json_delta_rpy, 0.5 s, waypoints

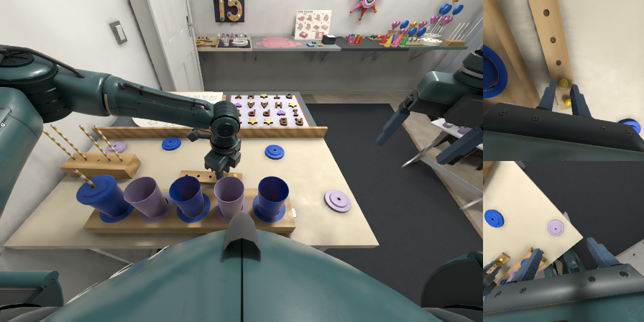R 336 -328 1083, 1 0 -100, -50 -86 0, 88. L 421 59 890, 7 11 -99, 87 -49 1, 28. Base. Head 0 48. Camera 108 0 1295, 67 0 -74, 0 -100 0

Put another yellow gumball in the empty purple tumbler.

{"right": {"position": {"x": -0.2, "y": 0.0, "z": 0.1}, "rotation": {"roll": 0.3, "pitch": -0.3, "yaw": 0.5}}, "left": {"position": {"x": 0.0, "y": 0.0, "z": -11.0}, "rotation": {"roll": 0.0, "pitch": -0.1, "yaw": 0.0}}, "base": {"forward": 0.1, "left": 0.0, "turn_left": 0.0}, "head": {"pan": 0.1, "tilt": -0.1}}
